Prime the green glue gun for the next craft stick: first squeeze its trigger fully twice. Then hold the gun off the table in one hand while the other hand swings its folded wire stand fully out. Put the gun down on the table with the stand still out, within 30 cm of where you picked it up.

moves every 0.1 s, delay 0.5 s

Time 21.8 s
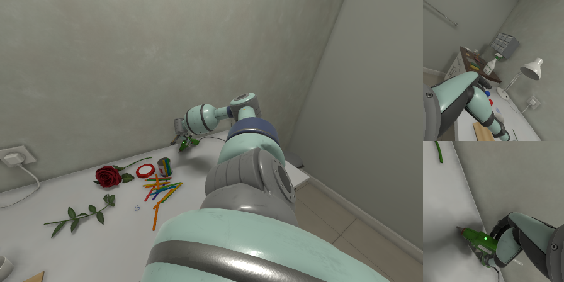C534 R459622429539583539430500571039t515520624i523573626m506574625r490540567e531545366 L387584233465531589594507534072t515512623i515395624m506456574r490460566e473627154

Rt499500500i500498499m500495500
Rm500495500
Rt500503499i500496499m500499499
Rt501514497i499492498m500497498r500500498
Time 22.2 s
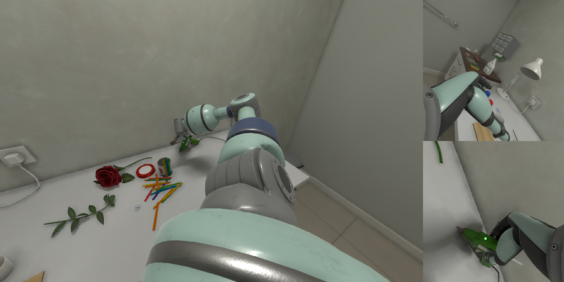C534 R459622429539583539430500571026t515525624i524565626m506567625r490540567e531545366 L387584233465531589594507534072t515512623i515395624m506456574r490460566e473627154

Rt502523494i498488497m500493496r500500497
Rt503529491i498486495m499489495
Rt503527491i498485495r500500497
Rm499488495r500500497
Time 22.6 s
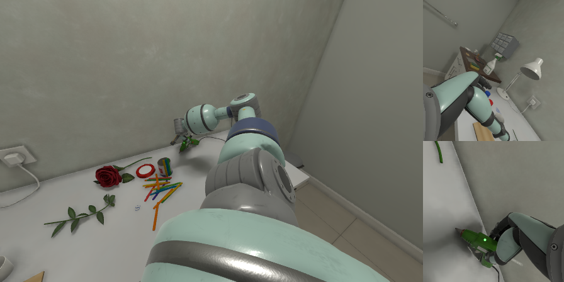C534 R459622429539583539430500571025t515523625i524563625m506563626r490540567e531545366 L387584233465531589594507534072t515512623i515395624m506456574r490460566e473627154

hold
Rr500500497
hold
Rr500501497
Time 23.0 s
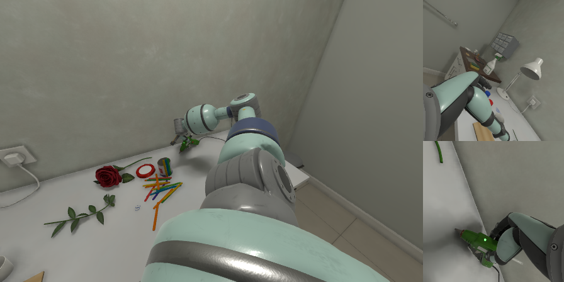C534 R459622429539583539430500571021t515526624i524562626m506563625r490540563e531545366 L387584233465531589594507534072t515512623i515395624m506456574r490460566e473627154

R505496499
hold
R505496500t504526491r500501498
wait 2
Rr500501499
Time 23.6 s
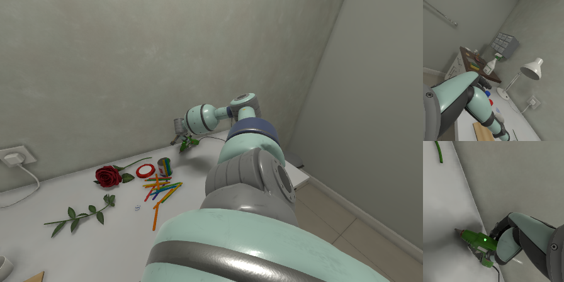C534 R459622429539583539430500571021t515526624i524562626m506563625r490541558e531546366 L387584233465531589594507534072t515512623i515395624m506456574r490460566e473627154

R504494497 L502499499500501501500t500497501i500503501
R504489495 L503499500499503503500t500493502i500506502
R503481494499500500500 L504498501498506506500t500490501i500509501
R503473492499501500500 L505497502496509509500t500489501i500511501
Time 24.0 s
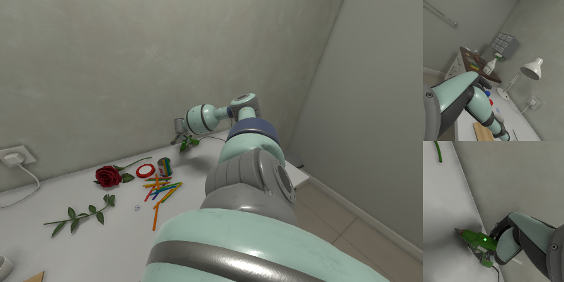C534 R459622430539584539430500571021t515526624i524562626m506563625r490542556e531546366 L387584233465531589594507534072t515512623i515395624m506456574r490460566e473627154

R503467490499501501500e498494502 L505496503495511511500t500496500i500505500
R503465490498501500500e496490502 L505496504495513512500t500490501i500509501m500500499r500500499
R501465490498501500500e492484504 L506495504495513512500t500501500i499500500m501500500r500500499
R500466489498501500500e490485504 L507496505496513512500t500498499i500502499m500500501r499500500
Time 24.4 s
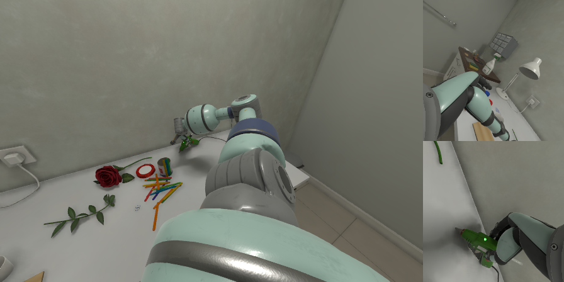C534 R459620429539584538430500571021t515526624i524562626m506563625r490543556e533548366 L388584233467531589595510531065t515508624i516399625m506456574r490460566e472626150

R499465489498501500500e487483505 L507494505496513513500i500499499m500500501r500500501
R499465488498502500500e486482505 L508495506496513513500t500498499
R498467484498502500500 L508495506497512514500t500486500i500514500m500500498r500500499
R497468481497502500500 L509495506498512514500t499500500i499500500m500500499r500500499
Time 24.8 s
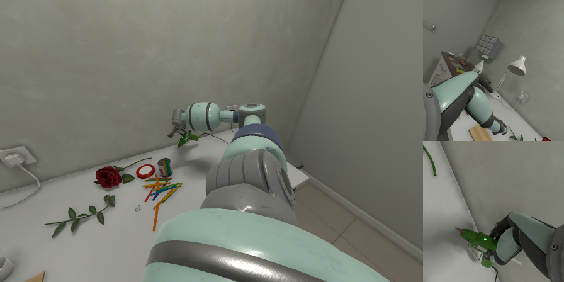C535 R464611427540585535432502573021t515526624i524562626m506563625r490543556e542557364 L392587237479534592596527512049t515497625i516410626m506456574r490460566e467625138

R496471477496503499500 L510494507498512514500i500497500r500500499
R496474473496504499500 L510495508498512514500t500507500m500500501r500500501
R494478469496504500500 L511495508498511514500
R494484466495504500500 L512494509499511515500
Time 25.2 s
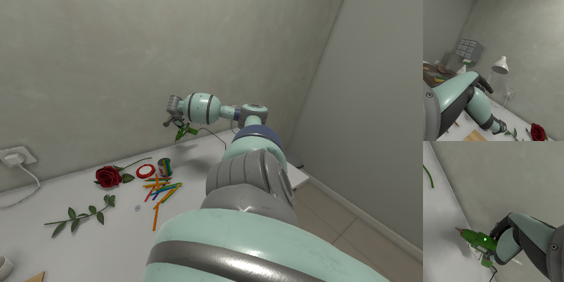C534 R458593421540586532433504574021t515526624i524562626m506563625r490543556e537553364 L393581238489537592589545493048t515496624i515410625m506456575r490460566e458612126

R494489463494504500500 L513494510500511515500
R493494462494504500500 L514494511500510515500
R492497461493505500500 L516494512501509516500
R493498460493505500500 L518494513502509516500
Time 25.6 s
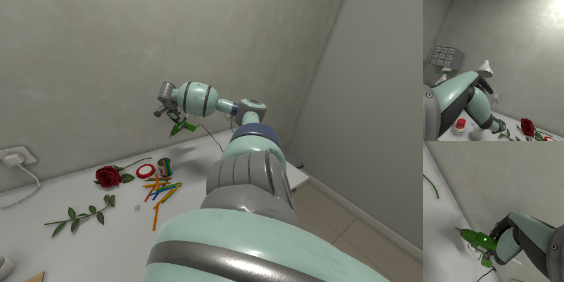C534 R455581410542587526436508577021t515526624i524562626m506563625r490543556e534547366 L397580241497539592575562476048t515496624i515410626m506457574r490460566e449602119

R493499460494504500500i497484494m500489495 L519495514503508516500
R493499461494504500500 L520494515504507517500
R493499461494505500500e472468498 L523494518504505517500
R492499461493505500500e472472498 L524495520505504517500
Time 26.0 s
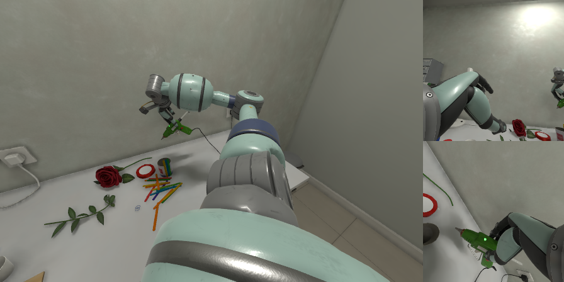C534 R451577394543589516441514580021t515526624i524562626m506563625r490543556e530539366 L402578246502540592555576466049t515497624i515410626m506456574r490460566e441595118

R492499461493505500500 L526496521506502517500
R492498461494505500500 L527497523506500517500
R493499461494505500500 L529497524505499517500
R493499461494504500500 L530498526504498518500
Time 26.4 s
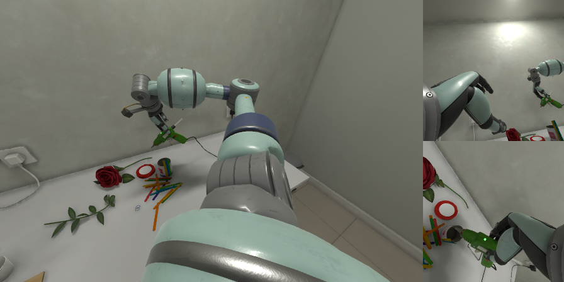C534 R447577374544590504448522582021t515526624i524562626m506563625r490543556e524530366 L410575254502536593527590465049t515497624i515410626m506456574r490460566e436595123

R493499461493504500500 L531500528503497518500
R492499461493505501500 L531501529502497518500
R493499464494505501500 L530502529500498518500
R494498467495504500500e470487492 L528503530498499518500
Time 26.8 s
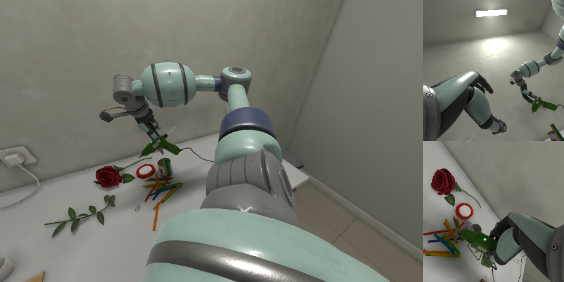C534 R444578357544589492454530584021t515526624i524562626m506563625r490543556e516522365 L421574264495528596502596472049t515497624i515410626m506456574r490460566e437604134

R495498474496503500500 L526505530497499518500
R497499483497502500500 L524505530496500518500
R500499492 L523505530495500518500
L522506530495499517500
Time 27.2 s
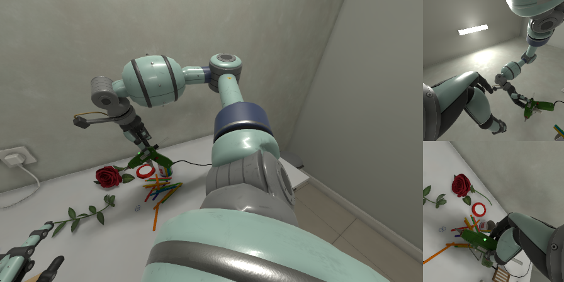C534 R440578340543588481460537584021t515526624i524562626m506563625r490543556e508514362 L433574277484523596476594474049t515497624i515410626m506456574r490460566e438612147

L520506530495497517500
L518506530496495517500
L517506530496493516500
L515506529497490514500
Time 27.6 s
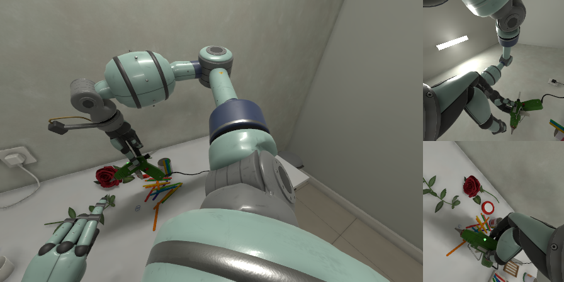C534 R438578332543587477462541583021t515526624i524562626m506563625r490543556e503512361 L441576289478523595455584469049t515497625i515410626m506456574r490460566e431609161

L513505526498489512500
R502499499 L511504521499489510500
L507502515499490507500
L505501509500493504500
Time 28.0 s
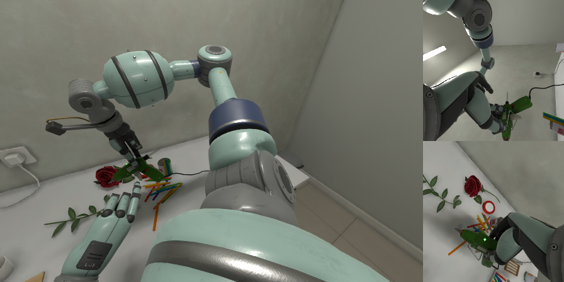C534 R438578332542587476462541583021t515526624i524562626m506563625r490543556e503512361 L449580303464522591437566459049t515497625i515410626m506456574r490460566e428607176

L503500505500496502500
hold
hold
hold
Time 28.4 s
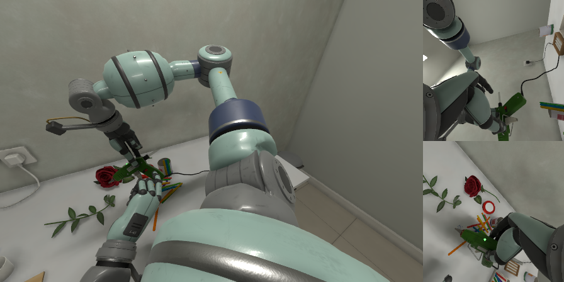C534 R438578332542587476462541583021t515526624i524562626m506563625r490543556e503512360 L452582313447518583435555447049t515497625i515410626m506456574r490460566e435611188

hold
hold
R501499499 L502499499
hold
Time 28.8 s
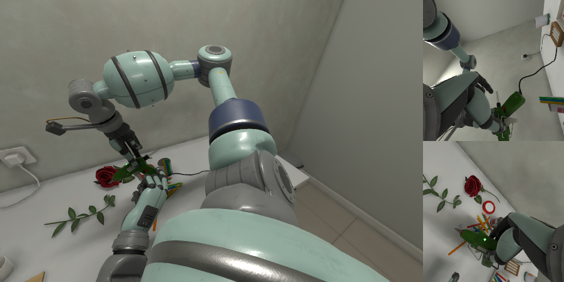C534 R438578332542587476462541583021t515526624i524562626m506563625r490543556e503512361 L452582314444517581436554445049t515497625i515410626m506456574r490460566e437612190

L502499499
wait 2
L499501503
L496503508500500501500
L492506514499500501500
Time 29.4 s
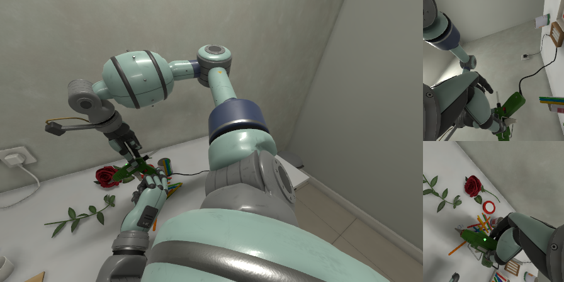C534 R438578332542587476462541583021t515526624i524562626m506563625r490543556e502512360 L452582314444517581436554445049t515497625i515410626m506456574r490460566e437612190

L490508518499500501500
L489507519499499501500
L490506518e492490512
L491503515
L493502512
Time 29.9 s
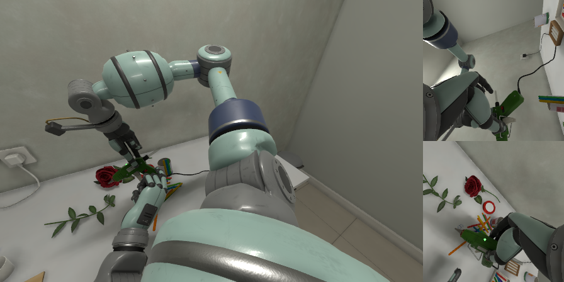C534 R438578332542587476462541583021t515526624i524562626m506563625r490543556e502512361 L449584318444517581436553444049t515497625i515410626m506456574r490460566e437611192

L496501508e494493505
L499501505
L500500502
hold
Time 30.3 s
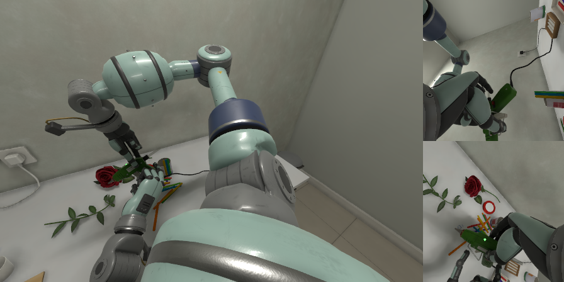C534 R438578332542587476462541583021t515526624i524562626m506563625r490543556e503512360 L444586325443517580436552444049t515497625i515410626m506456574r490460566e435608197

hold
hold
L501499499499501501500t500497500i500503500
Lt500494500i500506500e490492499
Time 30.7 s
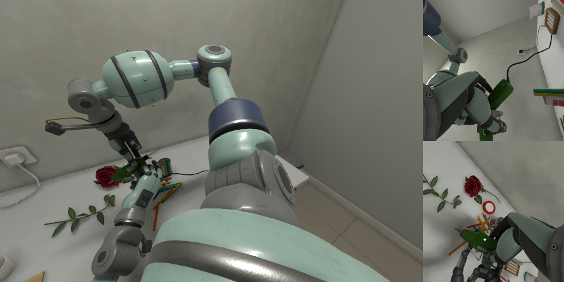C534 R438578332542587476462541583021t515526624i524562626m506563625r490543556e503512360 L443586328443517580436552444049t515497625i515410626m506456574r490460566e435607199

L501499499t500491500i500509500e491493499
L502499499t500489500i500511500e493494500
L503499500t500490500i500511500e494494501
L503498501t500490500i500511500e495494502
L503498501t500495499i500507499r500500499e495494502
